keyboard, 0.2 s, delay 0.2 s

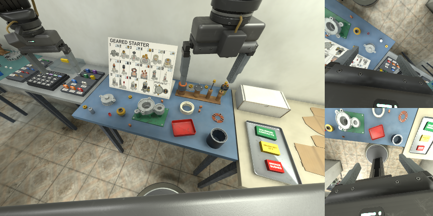R 112 187 245, 0 100 0, 100 0 6, 110. L -371 257 385, 0 100 0, -100 0 -6, 110. Base. Camera 563, 0 78 63, 100 0 0

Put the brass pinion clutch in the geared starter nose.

L> d8 f3 e2
